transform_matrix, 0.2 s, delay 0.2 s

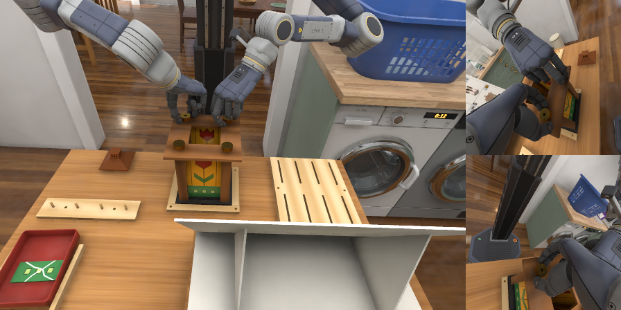R 392 -52 187, 0 0 -100, -78 62 0, 30, tips 15 24 124, 23 69 126, 6 69 125, -10 40 66, -22 39 60. L 393 58 187, -1 0 -100, -66 75 0, 30, tips 15 -24 125, 23 -70 125, 6 -69 125, -10 -40 66, -21 -39 60. Base. Camera 973 46 577, -74 4 -67, 0 100 6
right matrix: -0.621 -0.784 0.000 0.392 -0.784 0.621 0.000 -0.052 0.000 0.001 -1.000 0.187; gripper: 0.030; thumb: 0.015 0.024 0.124; index: 0.023 0.069 0.126; middle: 0.006 0.069 0.125; ring: -0.010 0.040 0.066; little: -0.022 0.039 0.060
left matrix: -0.752 -0.660 -0.007 0.393 -0.660 0.752 -0.004 0.058 0.007 0.002 -1.000 0.187; gripper: 0.030; thumb: 0.015 -0.024 0.125; index: 0.023 -0.070 0.125; middle: 0.006 -0.069 0.125; ring: -0.010 -0.040 0.066; little: -0.021 -0.039 0.060
base: 0.000 0.000 0.000

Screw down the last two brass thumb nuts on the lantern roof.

right matrix: 0.065 -0.998 0.003 0.393 -0.998 -0.065 -0.004 -0.052 0.004 -0.003 -1.000 0.186; gripper: 0.021; thumb: 0.016 0.031 0.123; index: 0.023 0.064 0.125; middle: 0.006 0.065 0.125
left matrix: -0.107 -0.994 0.001 0.394 -0.994 0.107 0.000 0.058 -0.001 -0.001 -1.000 0.188; gripper: 0.021; thumb: 0.015 -0.027 0.124; index: 0.023 -0.063 0.125; middle: 0.006 -0.064 0.125
